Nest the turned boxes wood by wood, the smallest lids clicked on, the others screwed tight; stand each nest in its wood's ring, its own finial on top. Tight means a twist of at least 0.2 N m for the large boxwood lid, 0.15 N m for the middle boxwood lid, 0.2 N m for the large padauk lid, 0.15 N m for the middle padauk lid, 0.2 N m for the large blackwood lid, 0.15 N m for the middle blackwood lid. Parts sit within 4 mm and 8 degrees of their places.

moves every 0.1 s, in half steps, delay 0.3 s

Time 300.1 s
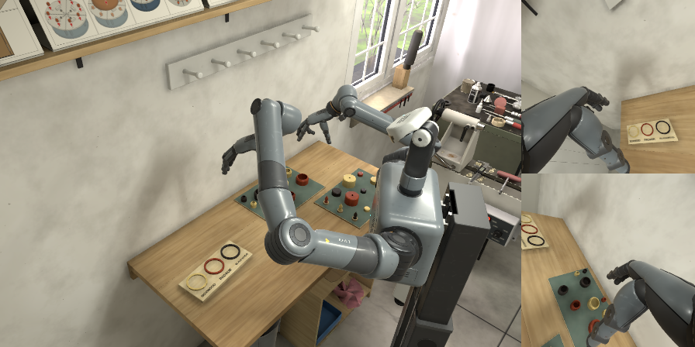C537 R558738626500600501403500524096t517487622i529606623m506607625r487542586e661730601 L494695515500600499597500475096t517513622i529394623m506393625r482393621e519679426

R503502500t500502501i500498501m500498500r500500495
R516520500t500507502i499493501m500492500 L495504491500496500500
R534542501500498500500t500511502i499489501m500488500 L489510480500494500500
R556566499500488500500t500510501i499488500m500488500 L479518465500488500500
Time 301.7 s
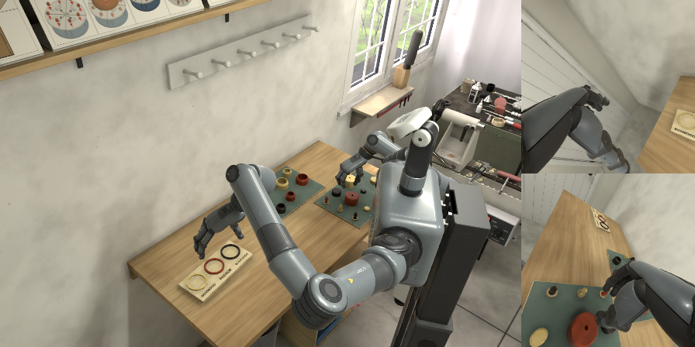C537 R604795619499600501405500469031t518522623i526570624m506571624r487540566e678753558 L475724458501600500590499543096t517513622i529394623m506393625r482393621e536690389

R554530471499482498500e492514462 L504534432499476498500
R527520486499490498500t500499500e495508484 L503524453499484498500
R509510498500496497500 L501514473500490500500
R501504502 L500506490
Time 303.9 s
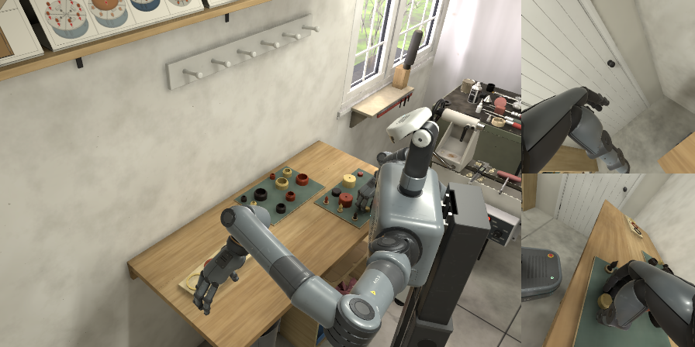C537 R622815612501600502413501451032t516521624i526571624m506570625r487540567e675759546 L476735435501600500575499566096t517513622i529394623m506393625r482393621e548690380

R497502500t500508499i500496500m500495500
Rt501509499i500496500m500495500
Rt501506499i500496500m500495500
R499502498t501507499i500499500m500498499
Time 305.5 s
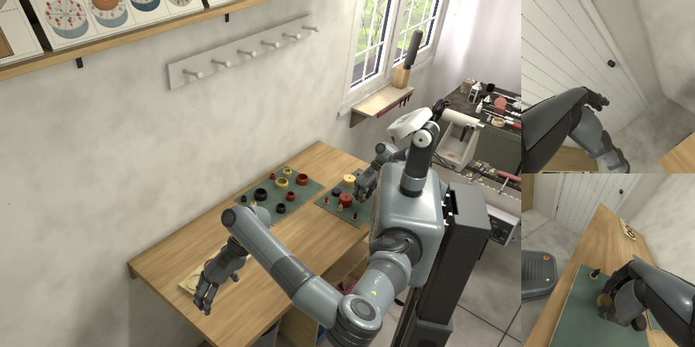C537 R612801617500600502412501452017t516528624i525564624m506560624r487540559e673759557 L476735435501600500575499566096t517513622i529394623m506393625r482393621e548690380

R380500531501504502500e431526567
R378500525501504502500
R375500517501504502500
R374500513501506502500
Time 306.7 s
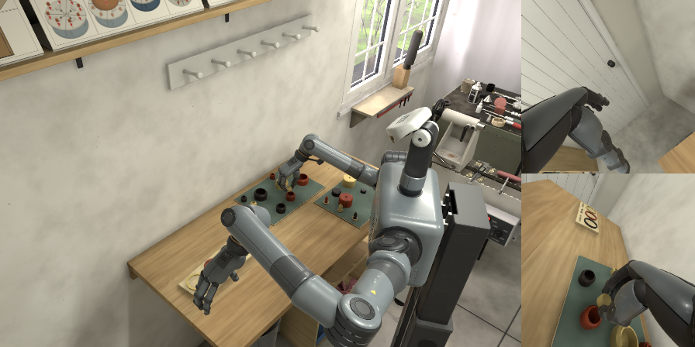C537 R534800628500600500408500460017t516528624i525564624m506560624r487542557e627768592 L476735435501600500575499566096t517513622i529394623m506393625r482393621e548690380

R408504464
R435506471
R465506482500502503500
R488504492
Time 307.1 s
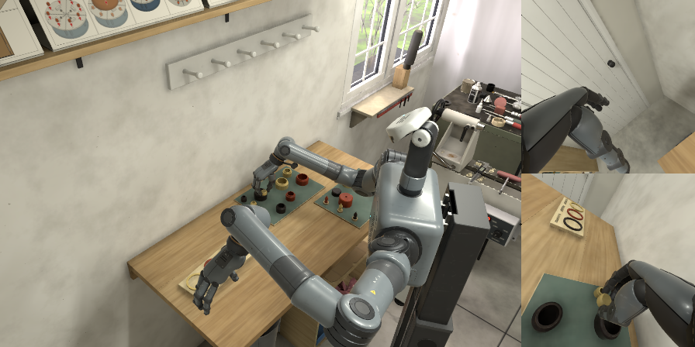C537 R508800621500600500407500463017t516528624i525564624m506560624r487542557e606768593 L476735435501600500575499566096t517513622i529394623m506393625r482393621e548690380

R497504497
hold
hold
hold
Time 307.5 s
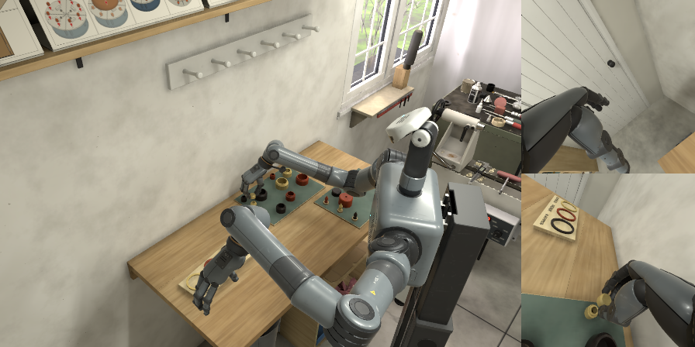C537 R498801617499600500407500465017t516528624i525564624m506560624r487542557e599767591 L476735435501600500575499566096t517513622i529394623m506393625r482393621e548690380

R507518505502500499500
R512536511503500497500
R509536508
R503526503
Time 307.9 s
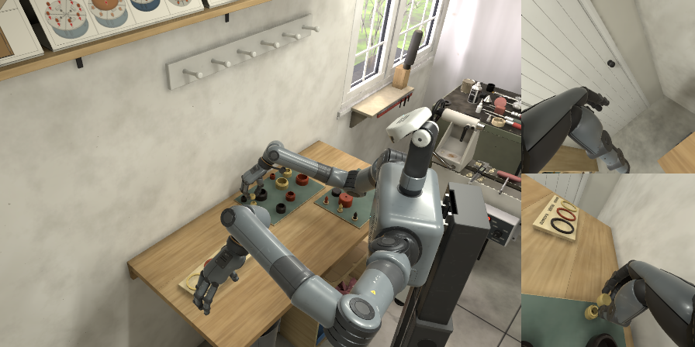C537 R498802617499600501407499464017t516528624i525564624m506560624r487542557e600768591 L476735435501600500575499566096t517513622i529394623m506393625r482393621e548690380

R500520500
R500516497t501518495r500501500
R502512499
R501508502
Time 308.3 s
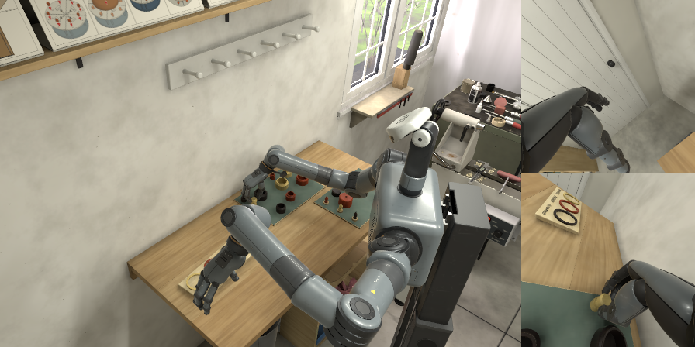C537 R500809618500600502407501464017t516528624i525564624m506560624r487542557e600768590 L476735436501600500575499566096t517513622i529394623m506393625r482393621e548690380

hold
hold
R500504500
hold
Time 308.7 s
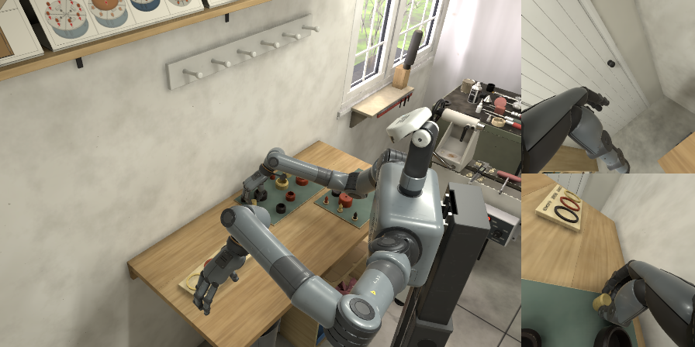C537 R500811618500600502407501465017t516528624i525564624m506560624r486543557e600769590 L476735435501600500575499566096t517513622i529394623m506393625r482393621e548690380

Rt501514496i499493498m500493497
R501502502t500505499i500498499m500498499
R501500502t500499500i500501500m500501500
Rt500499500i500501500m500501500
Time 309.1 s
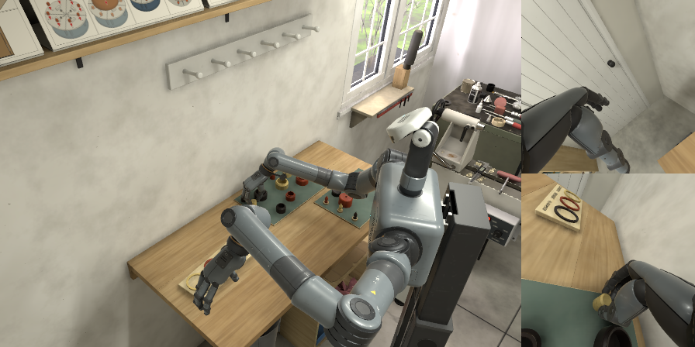C537 R500811618500600502406500465017t516528624i525564624m506560624r486543557e600769590 L476735435501600500575499566096t517513622i529394623m506393625r482393621e548690380

R501500502t500499500i500502500m500502500
R501496502t500498500i500502500m500502500
R501490502t500495500i501505500m500507500r500499502
R502482499t501497500i500505501m500507500r500499505
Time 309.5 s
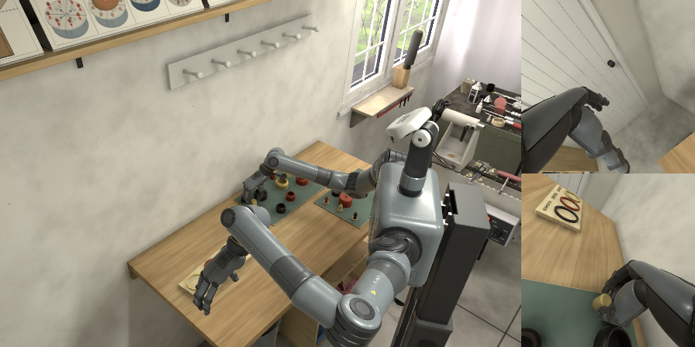C537 R500811618500600502407501465021t516526624i525566624m506562625r486543557e601769590 L476735435501600500575499566096t517513622i529394623m506393625r482393621e548690380

R503478497t501499500i500503501r500498506
R503486497i500499500r500498506
Ri500499500r500499505
hold
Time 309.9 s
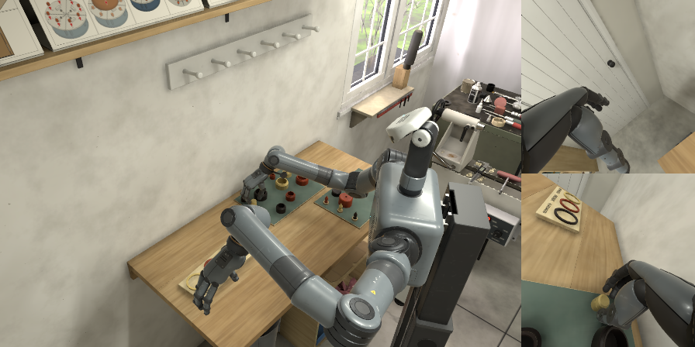C537 R500808618500600502407501464031t516523624i526571625m506569625r487541561e601768591 L476735435501600500575499566096t517513622i529394623m506393625r482393621e548690380

Rr500500502
Rt500504500i500496500m500497500
Rt500506500i499494500m500495500
Rt500506500i499494500m500495500
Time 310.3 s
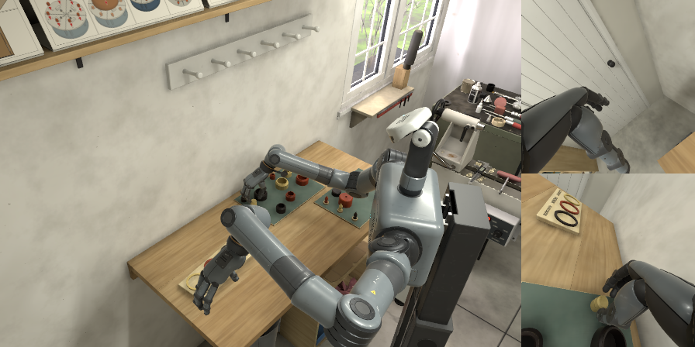C537 R501807618500600502407501465030t516523624i526570625m506570625r487540566e601768591 L476735435501600500575499566096t517513622i529394623m506393625r482393621e548690380

R497500500t500505500i499494500m500495500
Rt500505500m500495500
R500504500t501504499i500497499m500497499
R502508499t500502500m500498500
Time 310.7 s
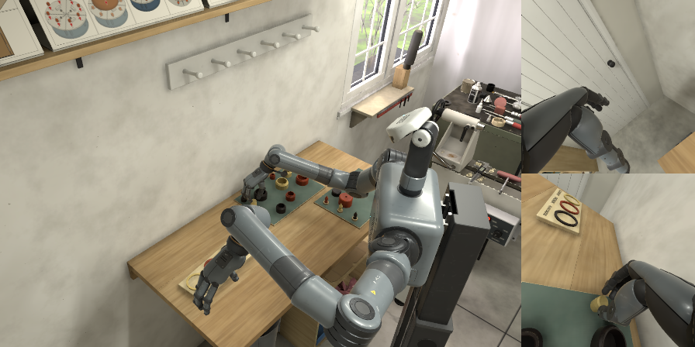C537 R500807618500600502407501465019t517529624i525564625m506565625r487540567e601768591 L476735435501600500575499566096t517513622i529394623m506393625r482393621e548690380

R502514499
R500520500
R500522500t501506498i500498500m500498499r500500499
R502524499r500500497
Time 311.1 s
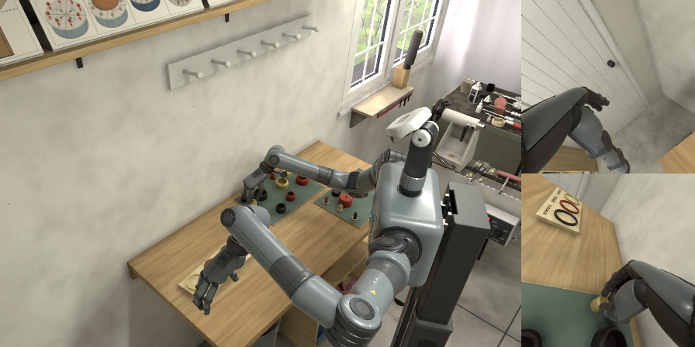C537 R500808618500600502407501464011t517533624i525560624m506561624r487540567e601768591 L476735435501600500575499566096t517513622i529394623m506393625r482393621e548690380

R500526500
R501524502m500497499r500500497
hold
Rr500501498
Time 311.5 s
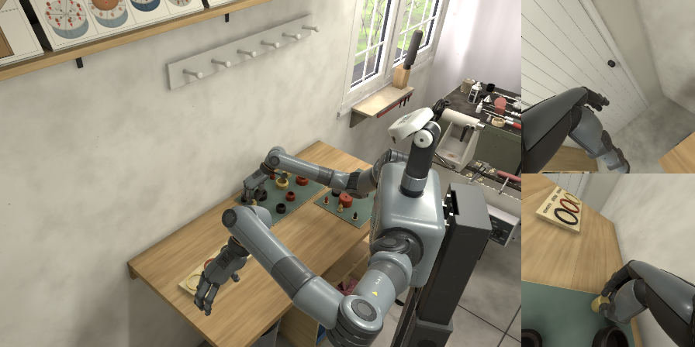C537 R500809618499600502406500465011t517533623i525560624m506561625r487540564e601768590 L477735435501600500575499566096t517513622i529394623m506393625r482393621e548690380

R501520502t501504499m500498499
R501506502t500501500i500499500m500499500r500500501
R501492502t500499500i500501500m500501500
R501490502t500499500i500501500m500501500
R500492500t500498500i500502500m500503500
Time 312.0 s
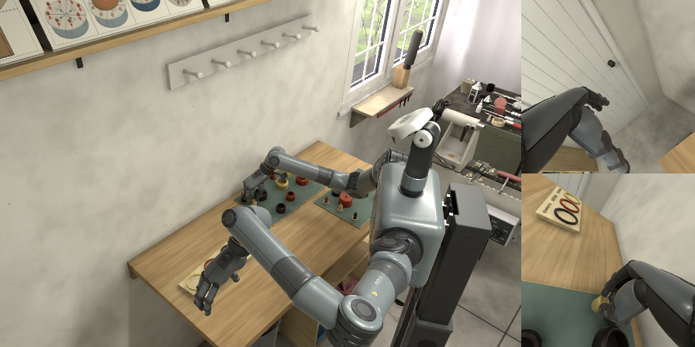C537 R500809618499600502407500465011t517533623i525560624m506561625r487541562e601768590 L477735435501600500575499566096t517513622i529394623m506393625r482393621e548690380

Rt500494500i501507500m500507500r500500501
R502498499t500491500i501510500m500509500r500500502
R500506500r500500503 L500500500
R498514501
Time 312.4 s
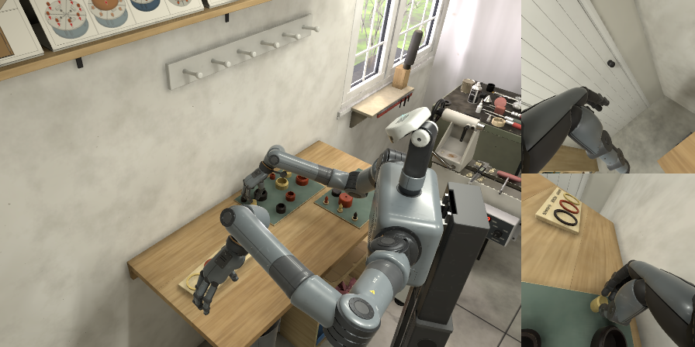C537 R500808618500600502407501465015t516531623i525562624m506564625r487541563e601768591 L476735436501600500575499566096t517513622i529394623m506393625r482393621e548690380

R500516500
R500512500
R502508499
R502504499
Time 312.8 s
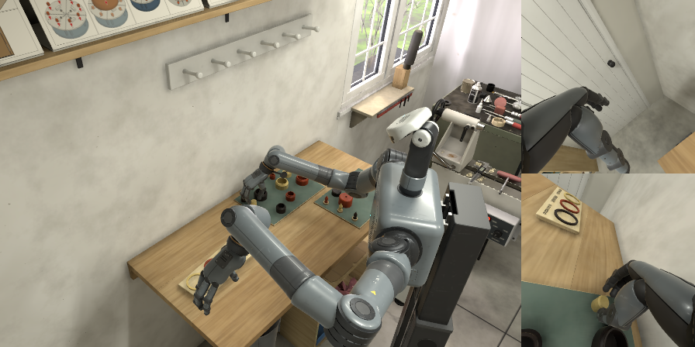C537 R500809618500600502407501464032t516523623i526571624m506571625r487541566e601768590 L476735435501600500575499566096t517513622i529394623m506393625r482393621e548690380

hold
hold
R500502500499498498500t501502501i500498500m500497500
Rt501504501i500496500m500495500
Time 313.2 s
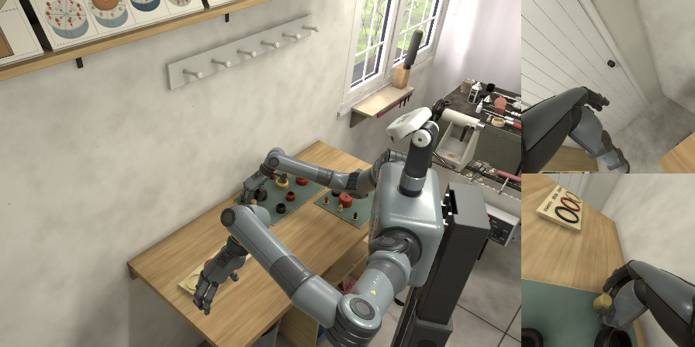C537 R500811618500600502407501464032t516523623i526571624m506572625r487541566e601769590 L476735435501600500575499566096t517513622i529394623m506393625r482393621e548690380

R500502500500500500500t500505500i500496500m500495500
Rt500505500i500496500m500495500
Rt500505500i500496500m500495500
Rt500504500i500496500m500494500
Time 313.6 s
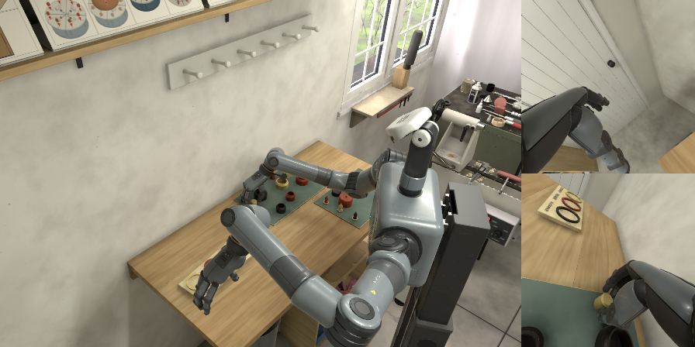C537 R500811618501600501407501464029t517524624i526570624m506569625r487541566e601768590 L476735436501600500575499566096t517513622i529394623m506393625r482393621e548690380

Rt500503499i500499500m500498499
Rt501509497i500497499m500496498r500500499
Rt501516495i500494498m500494497r500500497
Rt501517495i499492498m500492497
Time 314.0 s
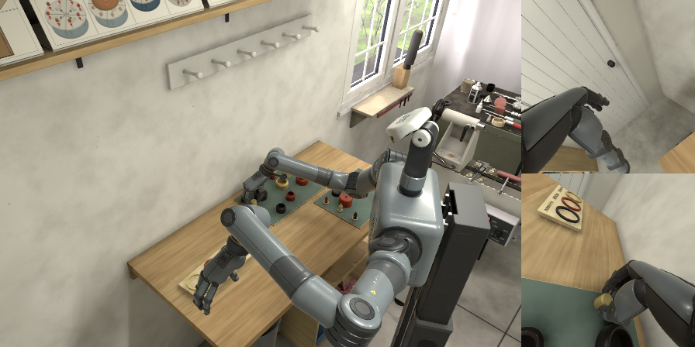C537 R500811618501600501407501464020t517528624i525565625m506564625r487541566e601769590 L476735435501600500575499566096t517513622i529394623m506393625r482393621e548690380

Rm500491496r500500497
Ri499491497r500500497
R500496500
R500482500i499492498m500492497r500500497
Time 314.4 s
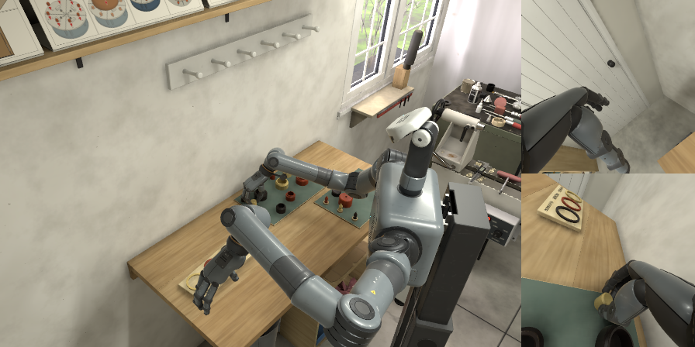C537 R500812618501600501407501464018t516530623i525566625m506564625r487541564e601769590 L476735435501600500575499566096t517513622i529394623m506393625r482393621e548690380

R500468500
R502476499t502516495r500501497
hold
R501500502
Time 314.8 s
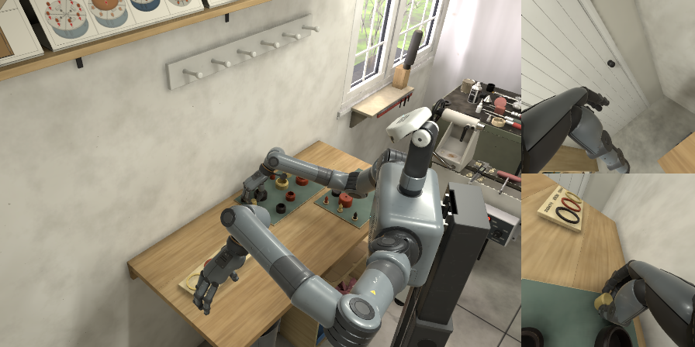C537 R500809618501600501407501464018t516530623i525565624m506563624r487541560e601768591 L476735435501600500575499566096t517513622i529394623m506393625r482393621e548690380

Rr500501499
hold
hold
R508474509500502500500
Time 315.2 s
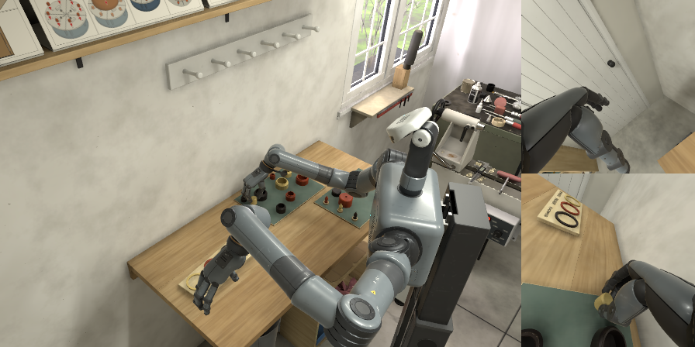C537 R500807618501600501407501464018t516530623i525565625m506563624r487542558e601768591 L476735435501600500575499566096t517513622i529394623m506393625r482393621e548690380

R519448526500504500500
R542452558500516500500
R565472589500528500500e537494514
R576488606500532500500e540496511
